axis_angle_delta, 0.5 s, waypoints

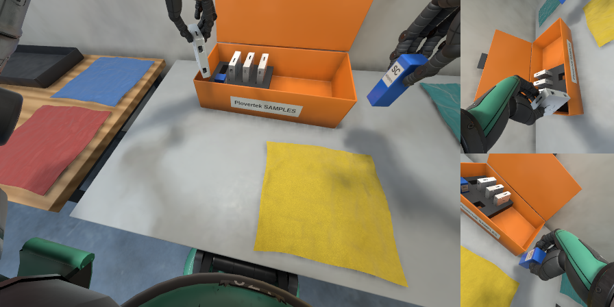R 481 -202 202, -1 0 -100, 100 9 -1, 25, tips 15 28 124, 21 68 125, 4 69 125, -13 64 121, -28 66 109. L 578 187 201, 27 14 -95, -45 89 1, 15, tips 15 -33 123, 21 -64 125, 4 -64 125, -12 -63 122, -27 -61 110. Base. Head 12 44. Camera 191 17 359, 49 15 -86, 20 -98 -6

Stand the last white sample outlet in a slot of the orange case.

right position: 0.0 0.0 0.0; gripper: 1.1; thumb: 0.1 1.3 -0.4; index: -0.1 -0.8 -0.2; middle: 0.0 -0.5 -0.1; ring: 0.0 0.0 0.0; little: 0.0 0.0 0.0
left position: 12.7 -1.5 -1.0; rotation: -0.02 0.00 -1.00 32.7; gripper: 0.0; thumb: 0.0 -1.4 -0.5; index: 0.0 1.0 -0.3; middle: 0.0 0.3 -0.1; ring: 0.0 0.3 -0.1
base: 0.0 0.0 0.0
